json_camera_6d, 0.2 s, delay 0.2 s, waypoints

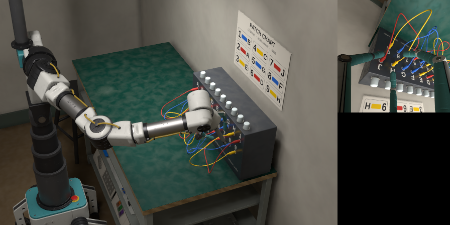R 203 95 1970, 33 44 83, -47 -69 55, 54, tips 0 -32 199, 27 16 199, -33 18 200. Base. Camera 1489, 0 -81 -59
{"arm": {"position": [0.203, 0.095, 1.970], "rotation": [-0.819, 0.573, 0.026, -0.466, -0.691, 0.552], "gripper": 0.054, "thumb": [0.000, -0.032, 0.199], "index": [0.027, 0.016, 0.199], "middle": [-0.033, 0.018, 0.200]}, "base": [0.000, 0.000, 0.000]}

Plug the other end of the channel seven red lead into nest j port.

{"arm": {"position": [0.103, 0.079, 1.909], "rotation": [-0.735, 0.666, 0.128, -0.399, -0.577, 0.713], "gripper": 0.050, "thumb": [0.000, -0.032, 0.199], "index": [0.027, 0.016, 0.199], "middle": [-0.028, 0.016, 0.200]}, "base": [0.000, 0.000, 0.000]}
